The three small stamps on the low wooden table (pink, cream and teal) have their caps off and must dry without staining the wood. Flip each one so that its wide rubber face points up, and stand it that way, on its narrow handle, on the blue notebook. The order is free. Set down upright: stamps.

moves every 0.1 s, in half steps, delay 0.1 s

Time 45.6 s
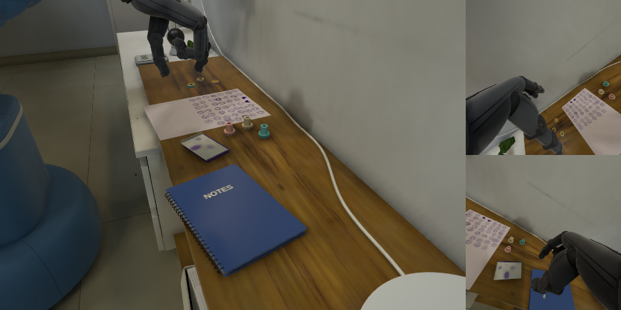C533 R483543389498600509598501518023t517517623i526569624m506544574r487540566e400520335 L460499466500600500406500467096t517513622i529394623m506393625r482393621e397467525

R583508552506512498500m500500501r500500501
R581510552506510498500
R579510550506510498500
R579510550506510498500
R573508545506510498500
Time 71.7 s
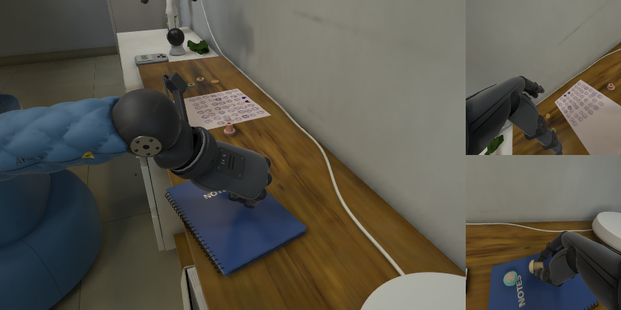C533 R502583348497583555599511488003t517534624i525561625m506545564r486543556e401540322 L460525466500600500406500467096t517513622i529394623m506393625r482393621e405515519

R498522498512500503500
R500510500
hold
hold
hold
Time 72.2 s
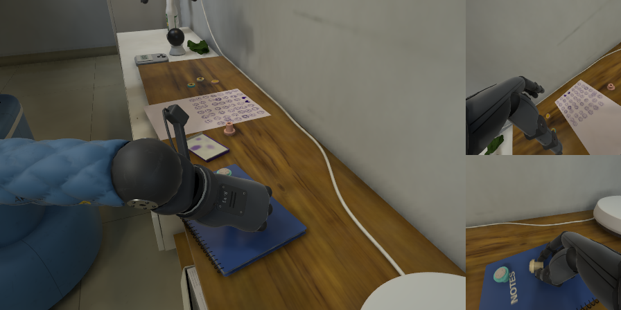C533 R502587347496579562598514489003t517534624i525561625m506545564r486543556e402541323 L460525466500600500406500467096t517513622i529394623m506393625r482393621e405515519

Rt501504499i499496499
Rt499500500i500499500
R496498504496500500500t500499500i500501500
R496496504494500500500t500499500i500502500
R498496504486500497500t500498500i500502500
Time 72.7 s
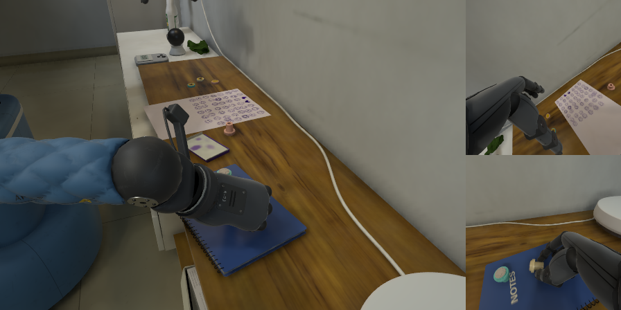C533 R502587347496580560598513489005t517532624i525563625m506545564r486543556e402541323 L460525466500600500406500467096t517513622i529394623m506393625r482393621e405515519

R498494506480500497500t500497500i500503500
R495492508474500496500t500489500i501508500m500499504r500498504
R497492510470500494500t500483499i501511500m500499507r500499505
R497490508472500494500i501508500m500499507r500499505
R498490506478500494500t500495500m500500506r500499506
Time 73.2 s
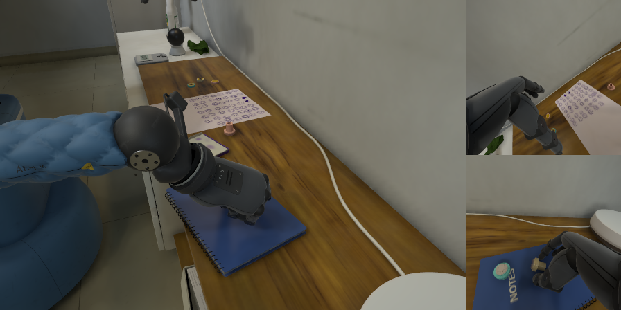C533 R501587349499592540599507486025t517517623i526573625m506543570r487542561e400541322 L460525466500600500406500467096t517513622i529394623m506393625r482393621e405515519

R500492504488500497500t500501500m500500504
Rm500501503r500499504
hold
R498496500m500500501
R498496500498500500500r500500501
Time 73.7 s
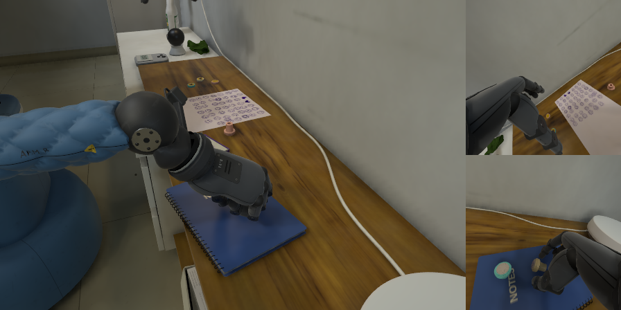C533 R501587349500594535599505486024t517518623i526574625m506544574r487540566e400541322 L460525466500600500406500467096t517513622i529394623m506393625r482393621e405515519

R498496502490500499500
R498494506482498499500
R497494510474498498500
R497494512466498498500
R499494512464498495500
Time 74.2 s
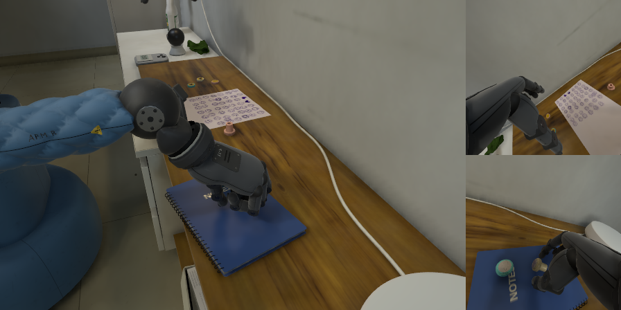C533 R501587350501599516599501486024t517518623i526574625m506544575r487540567e401541323 L460525466500600500406500467096t517513622i529394623m506393625r482393621e405515519

R499494510464496495500
R497496510464498497500
R497496512464498497500
R499496512464498495500
R499496512464498495500
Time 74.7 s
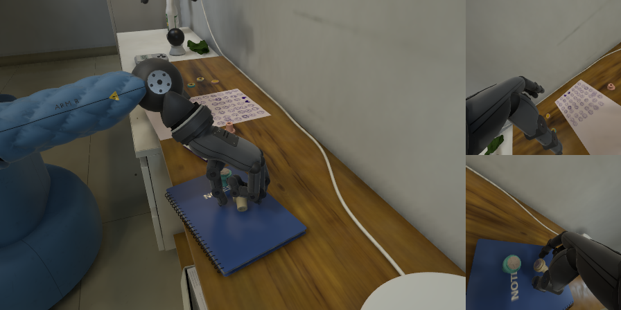C533 R501586351504598482599494489024t517518623i526574625m506544575r487540567e404543327 L460525466500600500406500467096t517513622i529394623m506393625r482393621e405515519

R497496512464498497500
R497496512464500495500
R497498510470500496500
R497498508478500496500
R498496504488500499500
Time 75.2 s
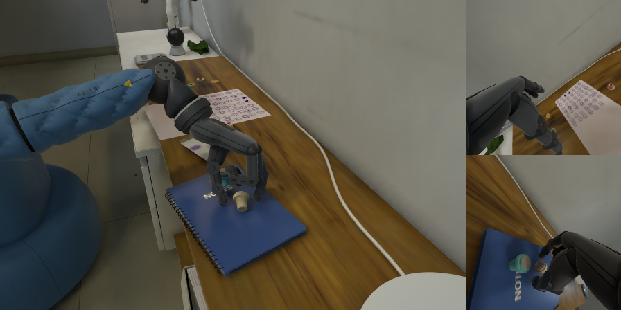C533 R501586353508589454599488493024t517518623i526574625m506544575r487540567e407546333 L460525466500600500406500467096t517513622i529394623m506393625r482393621e405515519

hold
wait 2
Rt500504500i500495500
hold
Rt500504500i500495500
Rt500504500i500494500
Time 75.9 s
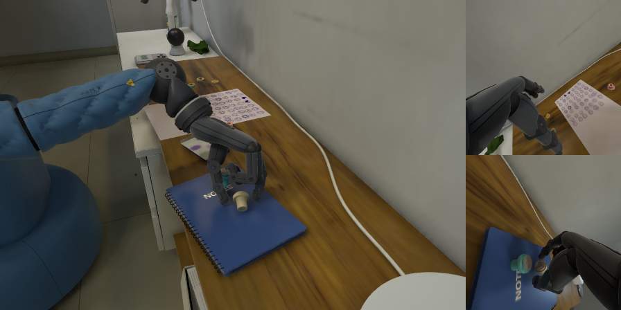C533 R501586353507588454599488493019t517521623i526570625m506544575r487540567e408546333 L460525466500600500406500467096t517513622i529394623m506393625r482393621e405515519

Ri500495500
Rt500503500i500494500
Rt500504500i500494500
Rt499500500i500498500
Rt500504499i500495498m500500499r500500499
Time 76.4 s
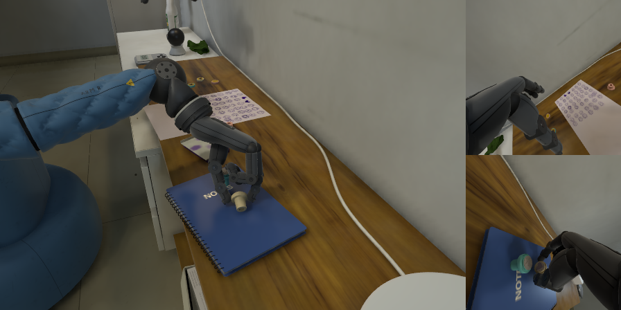C533 R501586353507588454599488493013t517524624i525564626m506544575r487540567e408546333 L460525466500600500406500467096t517513622i529394623m506393625r482393621e405515519

Rt501508498i499492497m500500497r500500497
R500492500504500500500
R498486498514500501500t501509499m500500497r500500497
R498482496526500502500i499492498m500500497r500500497
R498482494534498502500t502508499m500500497r500500497
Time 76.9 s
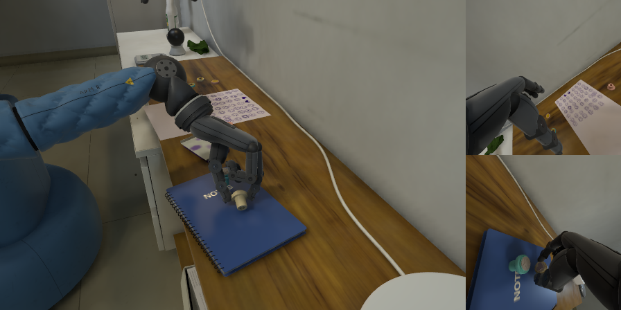C533 R501585353506591460599490492011t516525623i525562625m506544571r487541563e407545331 L460525466500600500406500467096t517513622i529394623m506393625r482393621e405515519

R501486492536498503500m500500497r500500497
R499490492536498505500
R498492494538498505500m500500497r500501497
R498494494538500505500
R501496492538500503500m500500497r500501498
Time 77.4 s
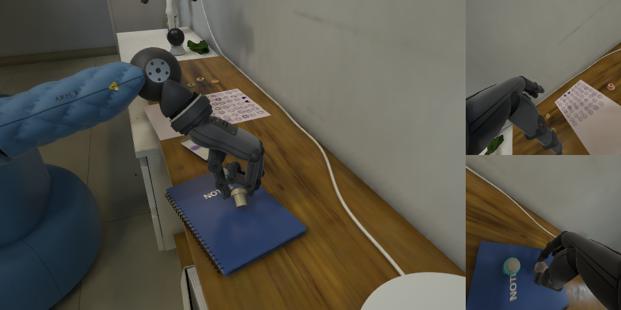C533 R501583352503600497600497491011t516525624i525563625m506544566r487541558e403542325 L460525466500600500406500467096t517513622i529394623m506393625r482393621e405515519

R501496492538500503500
R498496494538500505500m500501498r500501499
R498496494536500505500
R498496494536500503500
R498496494538500505500
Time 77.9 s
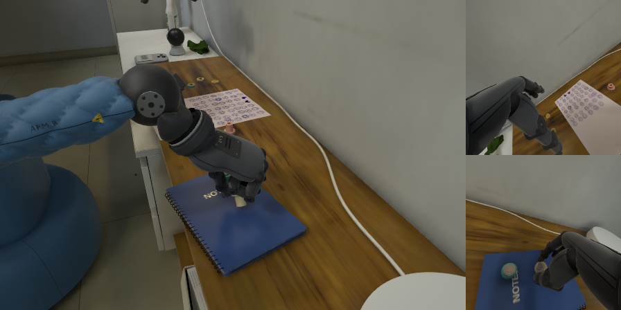C533 R501583351500596528600503491012t516525624i525563625m506545564r486542557e401541322 L460525466500600500406500467096t517513622i529394623m506393625r482393621e405515519

R498498494538500505500
R500498496538500505500
R498500498538502505500
R500498496536502505500
R498504496532502504500
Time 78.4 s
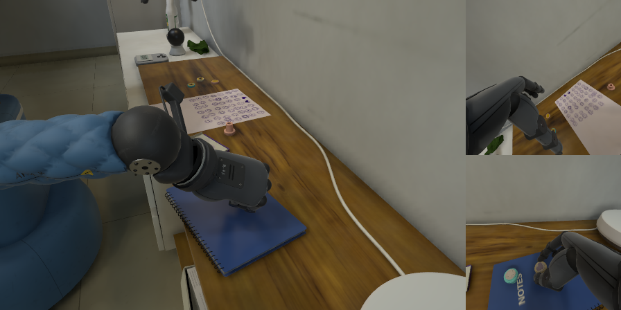C533 R501583351496578563599511493012t516525624i525563625m506545564r486543557e402541323 L460525466500600500406500467096t517513622i529394623m506393625r482393621e405515519

R498510498526500504500
R498512500516500503500
R498506500
R498504502
R498504502500500500500
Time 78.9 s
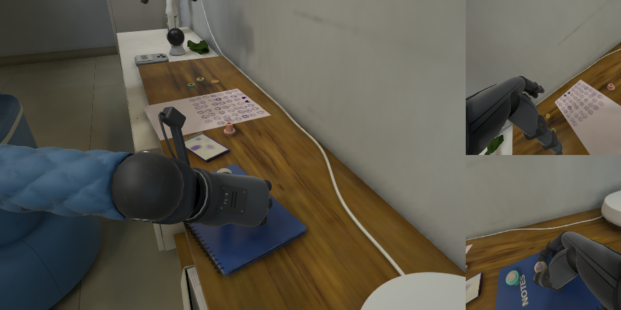C533 R502585351495569572599513494012t517525624i525563625m506545564r486543557e403542325 L460525466500600500406500467096t517513622i529394623m506393625r482393621e405515519

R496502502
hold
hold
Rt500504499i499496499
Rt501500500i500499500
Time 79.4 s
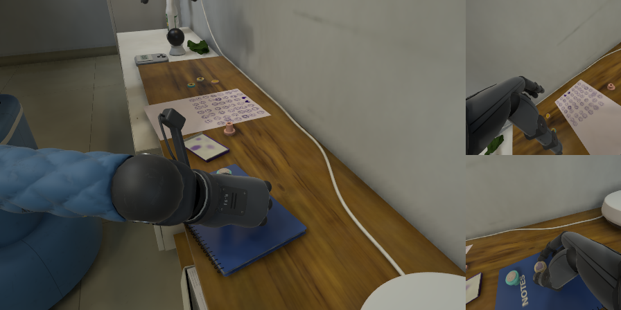C533 R502585351495568573599513494012t518525624i525563625m506545564r486543557e403542325 L460525466500600500406500467096t517513622i529394623m506393625r482393621e405515519

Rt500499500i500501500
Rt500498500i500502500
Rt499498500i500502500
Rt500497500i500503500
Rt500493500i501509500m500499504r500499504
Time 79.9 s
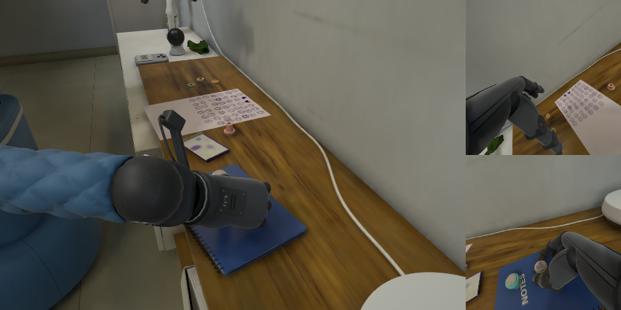C533 R501586351495569572599514494017t517522624i525566625m506545564r486543557e403542325 L460525466500600500406500467096t517513622i529394623m506393625r482393621e405515519

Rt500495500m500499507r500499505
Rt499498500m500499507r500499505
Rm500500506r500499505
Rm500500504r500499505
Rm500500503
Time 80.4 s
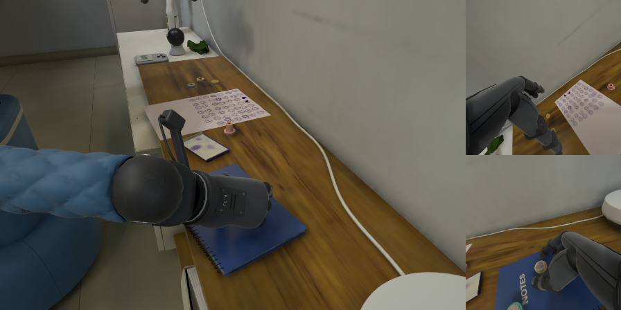C533 R501586351495569572599514494024t517518624i526574625m506543573r487541565e403542325 L460525466500600500406500467096t517513622i529394623m506393625r482393621e405515519

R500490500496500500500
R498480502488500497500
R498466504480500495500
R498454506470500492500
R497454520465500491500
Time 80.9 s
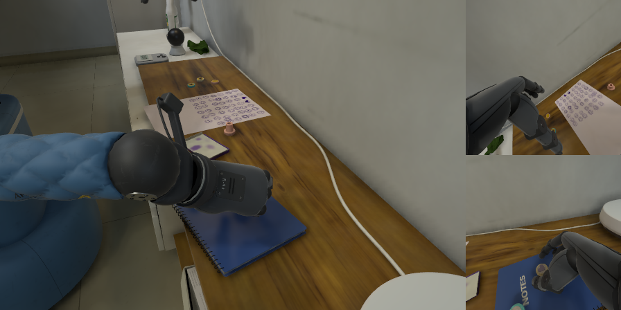C533 R501580351497579562599509492024t517518624i526574625m506543574r487540567e401540321 L460525466500600500406500467096t517513622i529394623m506393625r482393621e405515519

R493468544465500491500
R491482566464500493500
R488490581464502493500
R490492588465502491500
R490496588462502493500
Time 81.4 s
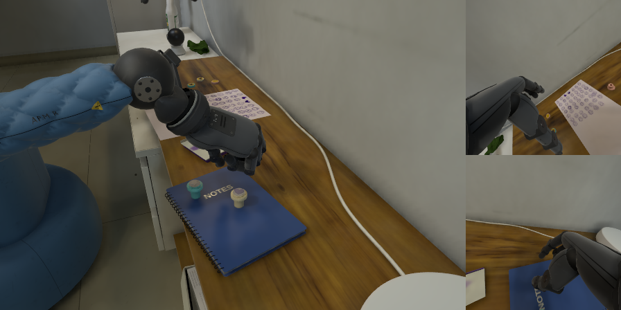C533 R500576368503595532599500490024t517518624i526574625m506543574r487540567e402543325 L460525466500600500406500467096t517513622i529394623m506393625r482393621e405515519

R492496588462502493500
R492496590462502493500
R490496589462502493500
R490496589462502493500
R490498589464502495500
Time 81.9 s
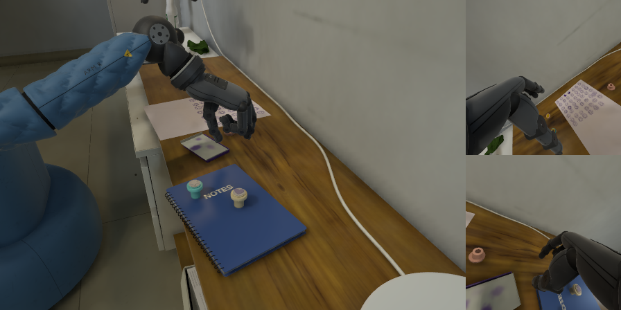C533 R498577391509600497599490489024t517518624i526574625m506543574r487540567e411550345 L460525466500600500406500467096t517513622i529394623m506393625r482393621e405515519

R490500589464502495500
R490500588462502495500
R490500588462502495500
R490498580468502496500
R492498562476502496500
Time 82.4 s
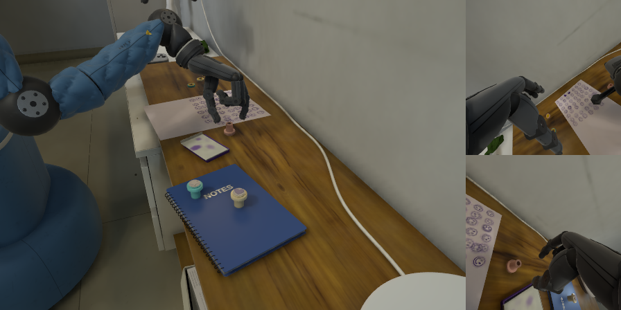C533 R496577413512593464598484491024t517518624i526574625m506543574r487540567e419550370 L460525467500600500406500467096t517513622i529394623m506393625r482393621e405515519

R495498536484502497500
R497498514
hold
hold
R500506500490500497500t500506500i499494500e510494507
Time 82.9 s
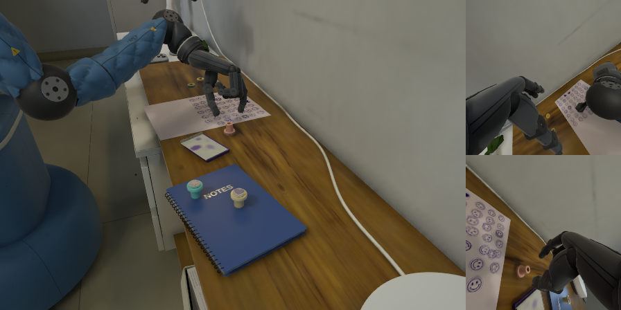C533 R495577418513590458598482491024t517518624i526574625m506543574r487540567e420549376 L460525466500600500406500467096t517513622i529394623m506393625r482393621e405515519

R498514504478500496500
R498520506470500496500t500505500i499493500
R498524506466500494500t500505500i499493500
R498528504466500494500t500505500i499493500
R498526504470500494500t500505500i499493500
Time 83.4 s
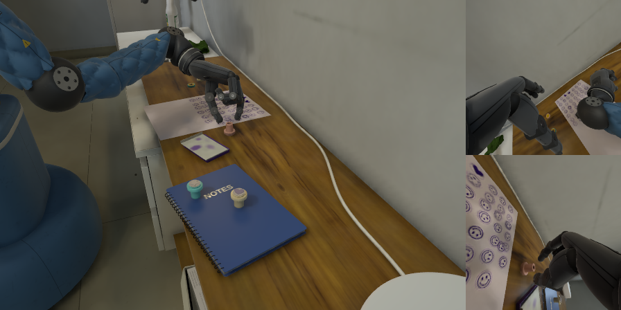C533 R495583418516574435597476497010t517526624i525563626m506543574r487540567e422547383 L460525466500600500406500467096t517513622i529394623m506393625r482393621e405515519

R498522504480498497500t500505500i499493500
R498516502488498497500t500505500i499493500
Rt500501499i499494499
Rt501504498i500494497
R498498498t502509498i499491496m500500497r500500497
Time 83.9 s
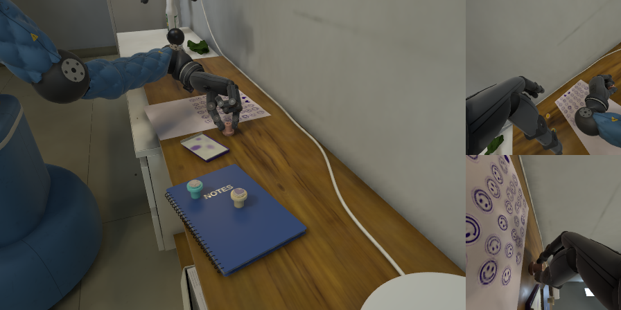C533 R495587418519567428596474500005t516528624i524557626m506543574r487540567e422546387 L460525466500600500406500467096t517513622i529394623m506393625r482393621e405515519

Rt502511498
Rt502510498m500500497r500500497
R500496500t502508498m500500497r500500497
R500486498508500503500m500500497r500500497
R498474498516500503500
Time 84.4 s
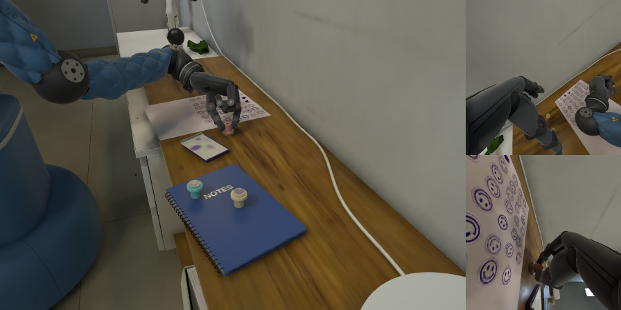C533 R495586418518568429597474500004t516530624i524557625m506544569r487540562e422546386 L460525467500600500406500467096t517513622i529394623m506393625r482393621e405515519

R498462496522502504500m500500497r500500497
R500454496526502504500
R500458494524500504500m500500497r500501497
R498468496518500503500
R498480498510500503500m500501498
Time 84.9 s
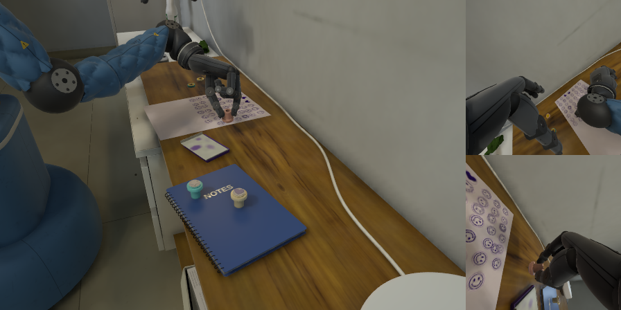C533 R495577418515582445597478494004t516530624i524557625m506544566r487541558e422548379 L460525466500600500406500467096t517513622i529394623m506393625r482393621e405515519

Rm500501498r500501499
hold
hold
R499484480506500500500e508498478
R501468458514500501500
R503456430524500504500
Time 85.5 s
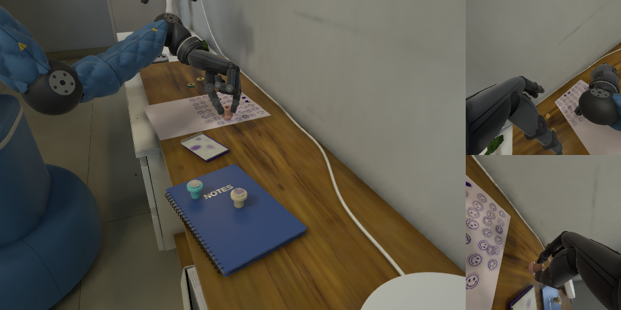C533 R495575415515585449598479494004t516530624i524557625m506545564r487542557e422548373 L460525467500600500406500467096t517513622i529394623m506393625r482393621e405515519

R504454414532500506500
R505468402536500507500
R503488400536500507500
R503500400538502507500
R505502400538502507500e462492411
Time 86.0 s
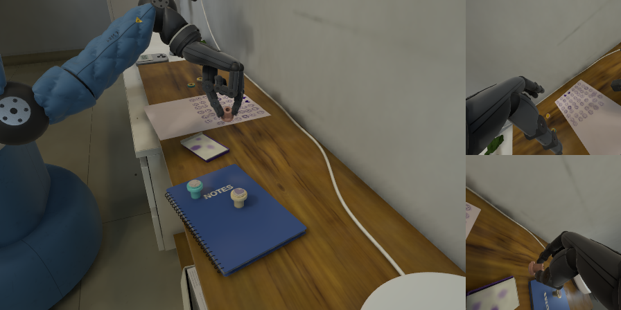C533 R496568392510597477599487489004t516530624i524557625m506545564r487542557e414549349 L460525466500600500406500467096t517513622i529394623m506393625r482393621e405515519

R505502400536500507500t503509498r500501500
R503502400536500507500
R503502400538500507500
R503504400538500505500
R503504400538500505500
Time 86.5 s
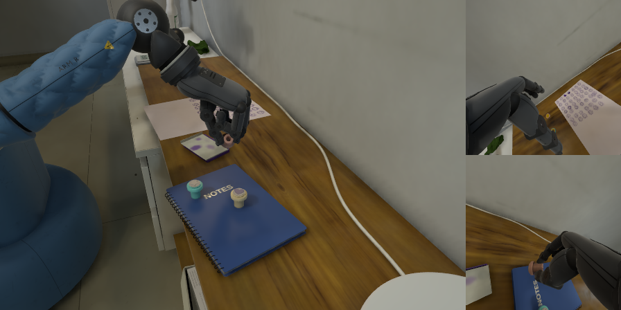C533 R497570366504599512599498486004t516530624i524557625m506545564r486543557e402545328 L460525466500600500406500467096t517513622i529394623m506393625r482393621e405515519

R503508402536502507500
R503518404536502507500
R502534410536500507500
R502550420534500504500
R501558434532502504500
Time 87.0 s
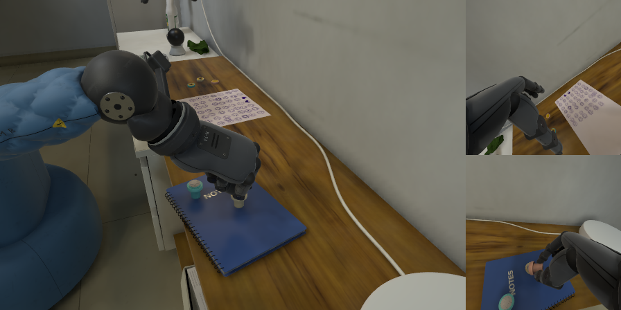C533 R498576341498589545599508487004t516530624i524557625m506545564r486543557e397540320 L460525466500600500406500467096t517513622i529394623m506393625r482393621e405515519

R499552460526502504500
R499538482520500503500
R498524496512500501500
R500510500504500500500
R498502502
